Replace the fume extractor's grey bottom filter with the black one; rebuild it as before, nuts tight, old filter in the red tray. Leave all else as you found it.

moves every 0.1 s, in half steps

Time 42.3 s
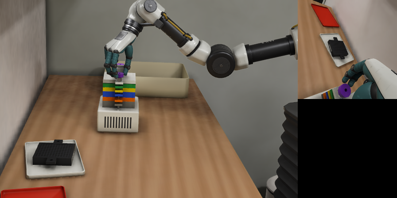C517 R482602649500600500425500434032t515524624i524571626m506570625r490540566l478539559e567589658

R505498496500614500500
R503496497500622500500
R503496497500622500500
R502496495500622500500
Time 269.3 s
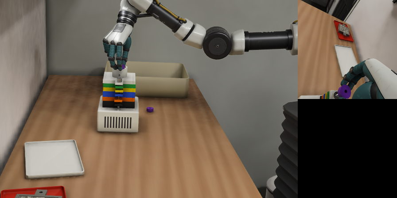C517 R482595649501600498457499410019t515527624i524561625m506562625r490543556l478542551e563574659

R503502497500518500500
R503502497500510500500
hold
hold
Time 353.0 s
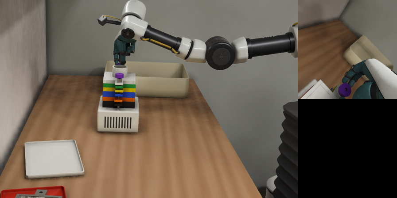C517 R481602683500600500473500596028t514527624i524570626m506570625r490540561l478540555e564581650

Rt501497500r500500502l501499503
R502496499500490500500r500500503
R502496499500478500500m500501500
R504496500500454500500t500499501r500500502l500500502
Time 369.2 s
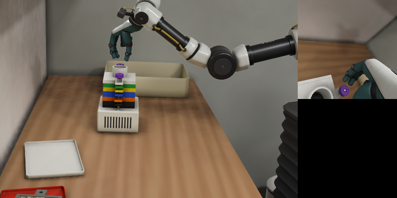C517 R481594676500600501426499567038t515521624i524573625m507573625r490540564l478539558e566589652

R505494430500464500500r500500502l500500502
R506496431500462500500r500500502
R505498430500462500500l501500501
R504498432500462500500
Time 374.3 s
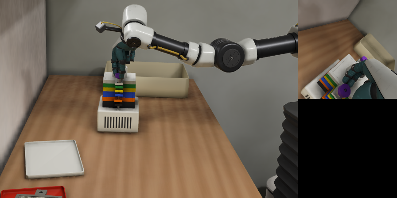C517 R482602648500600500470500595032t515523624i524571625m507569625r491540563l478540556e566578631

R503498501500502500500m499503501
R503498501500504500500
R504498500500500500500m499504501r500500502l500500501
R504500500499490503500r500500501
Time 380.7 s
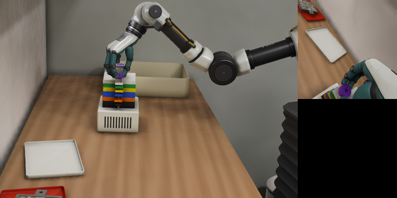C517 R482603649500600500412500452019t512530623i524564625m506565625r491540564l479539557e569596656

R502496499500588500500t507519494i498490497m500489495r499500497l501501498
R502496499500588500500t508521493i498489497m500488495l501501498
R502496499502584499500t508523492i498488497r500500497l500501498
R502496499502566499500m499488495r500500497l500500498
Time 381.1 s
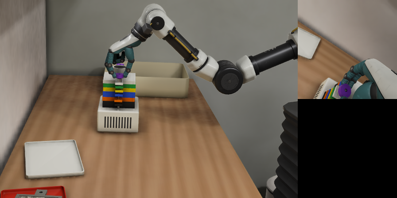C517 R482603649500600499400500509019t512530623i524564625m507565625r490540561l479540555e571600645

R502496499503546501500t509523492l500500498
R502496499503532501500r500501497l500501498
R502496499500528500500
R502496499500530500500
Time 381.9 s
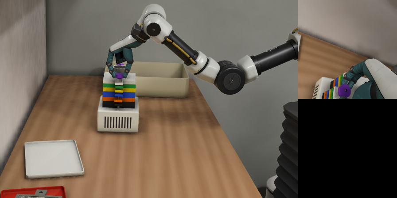C517 R482603649500600500406500534019t514530624i524563625m507564625r490542556l478542551e571599641

hold
Rt508520493i498490496m499491496r500501499
R503494497t504509498i499496499m499496499r500501500
Rt500499500i500501500m500501500r500499500
R503492497t500497500i500503500m500503500r500499500
R504476499t500496500i500505500m501504500
R504458499t502492500i500509500m500508500r500500503l501498502
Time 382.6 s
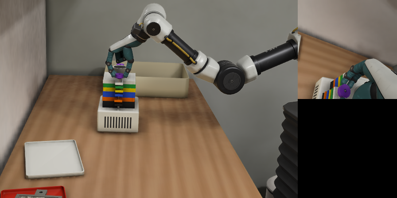C517 R482602649500600500406500534025t513527624i524567625m507567625r490542556l478542551e571598640

R504442499i499507500m500506500r500499504l500499502
R506438498m499505500r500499507l500499504
R515436494500492500500t501490500i499509500m500510500l500499503
R529438491500484500500m500509500r500500504l501497504
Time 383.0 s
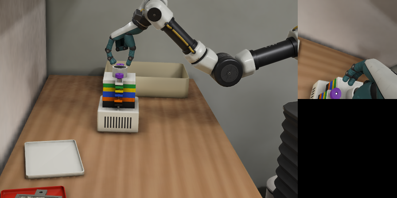C517 R483590649500600500406500533041t515519624i524575625m506575625r490540563l478541555e568592640

R545438489502476499500i500507500r500500502l501498503
R556442489502472499500r500500502l501499503
R551452489500472500500r500500502
R538464492500478500500
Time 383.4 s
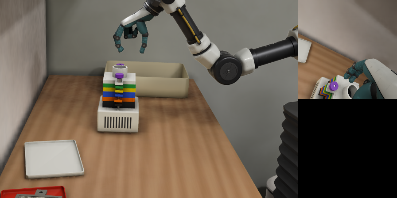C517 R492580647500600500401500516055t515512624i523582625m507582625r490540565l479539558e568591640

R521480494l500500501
hold
R503496497
hold
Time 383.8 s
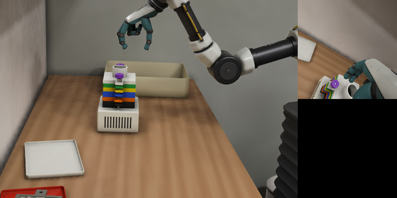C517 R494578646500600500401500511055t515512624i523582625m507582625r490540566l479539559e567590640

hold
hold
hold
hold
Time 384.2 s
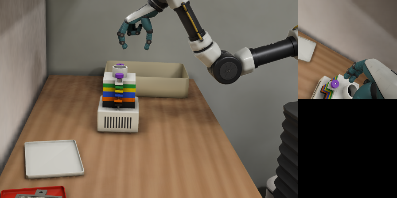C517 R494578646500600500401500511055t515512624i523582625m507582625r490540566l479539559e567590640

hold
hold
hold
hold
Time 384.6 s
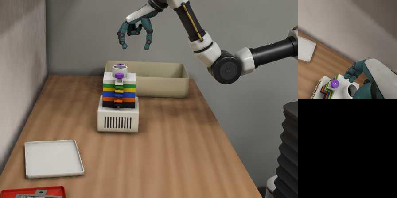C517 R494578646500600500401500511055t515512624i523582625m507582625r490540566l479539559e567590640

done
